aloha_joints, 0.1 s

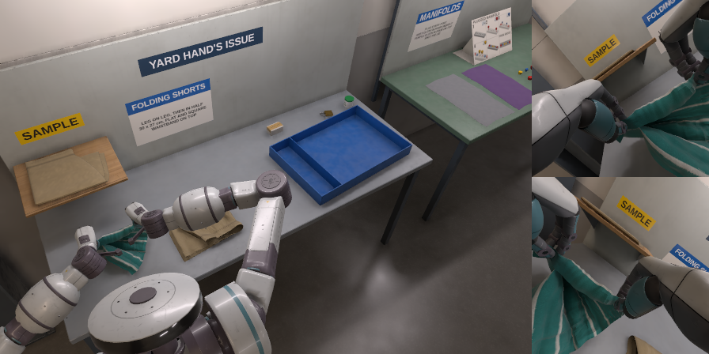R joints 125 47 -107 121 -151 64 -94, 763 -101 969, 32 1 -95, 94 12 32, 0, tips 22 53 152, 25 71 155, 5 62 151. L joints 86 42 -64 123 13 -83 67, 759 89 972, 42 2 -91, -91 2 -42, 0, tips 24 -52 151, 31 -72 155, 6 -67 153. Torso joints 416. Base. Camera -345 8 2328, 57 -38 -73, -53 -85 2
[1.506, 0.737, -1.123, 2.145, 0.220, -1.441, 1.176, 0.00, 0.024, -0.052, 0.151, 0.031, -0.072, 0.155, 0.006, -0.067, 0.153, 2.183, 0.826, -1.871, 2.105, -2.637, 1.116, -1.632, 0.00, 0.022, 0.053, 0.152, 0.025, 0.071, 0.155, 0.005, 0.062, 0.151, 0.416, 0.000, 0.000, 0.000]

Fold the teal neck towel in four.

[1.463, 0.757, -1.151, 2.158, 0.150, -1.407, 1.215, 0.00, 0.026, -0.078, 0.140, 0.029, -0.048, 0.145, 0.007, -0.060, 0.149, 2.155, 0.817, -1.903, 2.118, -2.712, 1.121, -1.575, 0.00, 0.026, 0.082, 0.139, 0.029, 0.045, 0.144, 0.006, 0.056, 0.149, 0.418, 0.000, 0.000, 0.000]
